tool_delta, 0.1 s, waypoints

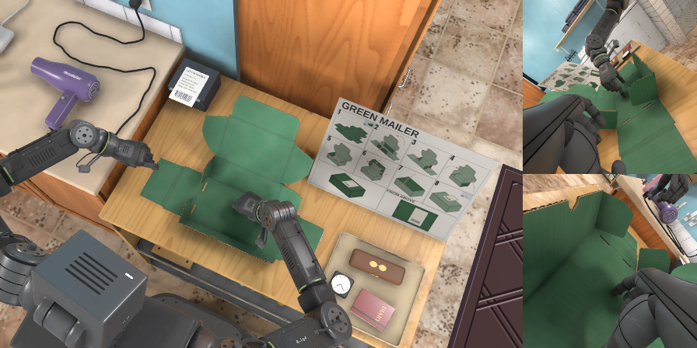R -16 1439 424, 5 99 10, -85 -1 53, 59, tips 14 -11 102, 13 85 105, 5 36 62, -8 34 55, -18 33 50. L -291 1342 522, 25 97 1, -94 25 23, 30, tips 13 -10 91, 13 -69 91, 5 -37 62, -8 -34 55, -18 -33 50. Base. Camera 2230, 2 94 35, 100 -2 0

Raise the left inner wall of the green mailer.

R503499510501501500485t502504500i503490502m500500500r500500500l500500500 L495504543492504501499t501499499i500500501m500500500l500500500 B500500500
